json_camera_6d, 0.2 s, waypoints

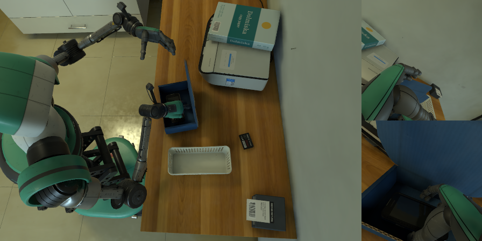R -24 -59 1171, 2 6 100, 98 -19 0, 82, tips 15 -1 125, 24 95 125, 7 97 125, -10 41 66, -21 39 60. L -88 -254 934, 23 94 -25, -97 24 -1, 96, tips 15 12 123, 21 -106 124, 4 -106 125, -13 -107 122, -28 -104 102. Base. Camera 1078, -8 -39 -92
{"right": {"position": [-0.024, -0.059, 1.171], "rotation": [-0.186, -0.980, 0.066, 0.982, -0.186, -0.005], "gripper": 0.082, "thumb": [0.015, -0.001, 0.125], "index": [0.024, 0.095, 0.125], "middle": [0.007, 0.097, 0.125], "ring": [-0.010, 0.041, 0.066], "little": [-0.021, 0.039, 0.060]}, "left": {"position": [-0.088, -0.254, 0.934], "rotation": [-0.046, -0.245, -0.969, -0.972, 0.236, -0.014], "gripper": 0.096, "thumb": [0.015, 0.012, 0.123], "index": [0.021, -0.106, 0.124], "middle": [0.004, -0.106, 0.125], "ring": [-0.013, -0.107, 0.122], "little": [-0.028, -0.104, 0.102]}, "base": [0.000, 0.000, 0.000]}

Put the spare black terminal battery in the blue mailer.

{"right": {"position": [-0.031, -0.070, 1.134], "rotation": [-0.174, -0.982, 0.074, 0.985, -0.175, 0.001], "gripper": 0.069, "thumb": [0.015, 0.011, 0.126], "index": [0.023, 0.089, 0.126], "middle": [0.007, 0.093, 0.125], "ring": [-0.010, 0.041, 0.064], "little": [-0.021, 0.040, 0.058]}, "left": {"position": [-0.088, -0.255, 0.934], "rotation": [-0.046, -0.244, -0.969, -0.972, 0.236, -0.014], "gripper": 0.096, "thumb": [0.015, 0.012, 0.123], "index": [0.021, -0.106, 0.124], "middle": [0.004, -0.106, 0.125], "ring": [-0.013, -0.107, 0.122], "little": [-0.028, -0.104, 0.102]}, "base": [0.000, 0.000, 0.000]}
